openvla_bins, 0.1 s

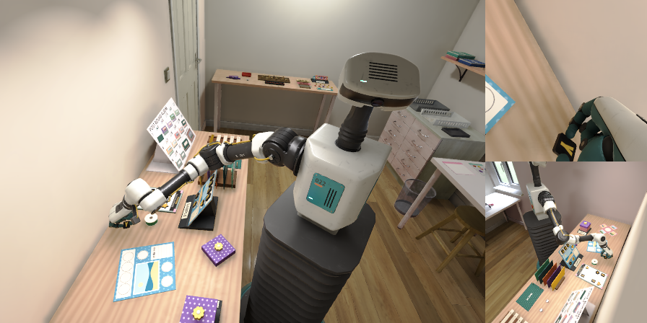R -473 261 1013, -1 63 77, -96 20 -18, 12, tips 17 28 107, 18 64 108, 6 45 63, -10 43 56, -22 42 51. Base. Camera 888, 9 -81 -59

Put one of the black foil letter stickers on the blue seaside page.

127 132 125 129 116 120 0 128 128 128 128 128 128 128 128 128 128 128 128 128 128 128 128 128 128
